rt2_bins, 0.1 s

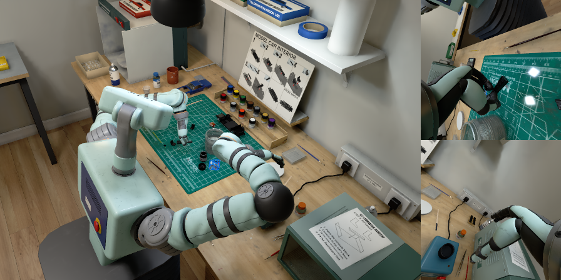R 503 -157 1063, 30 -11 -95, 89 -32 32, 81, tips 13 -10 103, 18 89 104, 3 90 105. L 449 297 863, 26 -2 -96, 45 89 10, 3, tips 14 -27 91, 15 -48 92, 5 -37 53. Base. Camera -112 -717 1889, 43 62 -66, 84 -54 3

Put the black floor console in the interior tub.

0 128 128 128 128 128 128 0 128 128 128 128 128 128 128 128 128 129 128 131 128 127 141 255 128 128 128 128 128 128 128 128 128 128 128 128
